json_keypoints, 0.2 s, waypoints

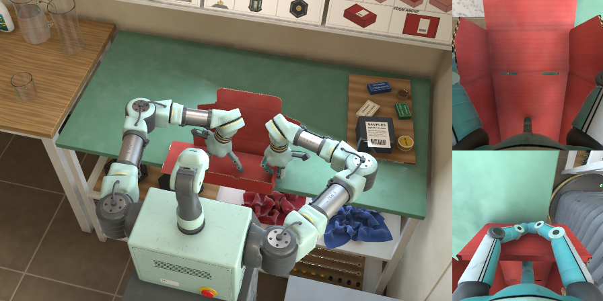R 479 -150 29, 1 -3 -100, -88 48 -2, 2, tips 0 -5 144, 5 3 144, -14 8 142. L 475 88 30, -2 30 -95, 87 48 14, 142, tips 0 108 127, 95 -55 129, -95 -55 129. Base. Camera -618 -270 1553, 59 16 -79, 25 -97 -1
{"right": {"points": [477.3, -147.1, 148.7, 488.2, -155.4, 29.0, 469.0, -145.1, 28.5], "thumb": [0.0, -5.1, 143.6], "index": [5.1, 2.8, 144.3], "middle": [-13.7, 7.9, 141.6]}, "left": {"points": [476.7, 51.5, 144.3, 544.9, 127.1, 41.3, 404.6, 49.1, 18.8], "thumb": [0.0, 108.1, 127.2], "index": [94.7, -54.9, 129.1], "middle": [-95.4, -55.0, 128.6]}, "base": [0.0, 0.0, 0.000]}

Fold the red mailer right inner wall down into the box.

{"right": {"points": [479.6, -147.8, 140.0, 494.1, -159.2, 20.2, 463.2, -142.5, 20.0], "thumb": [0.0, -19.2, 146.1], "index": [15.6, 9.2, 145.7], "middle": [-16.8, 9.8, 146.1]}, "left": {"points": [476.9, 48.7, 137.2, 545.0, 127.5, 36.7, 403.8, 51.7, 12.3], "thumb": [0.0, 114.6, 120.5], "index": [96.3, -55.9, 127.8], "middle": [-91.1, -55.4, 132.0]}, "base": [0.1, 0.0, 0.000]}
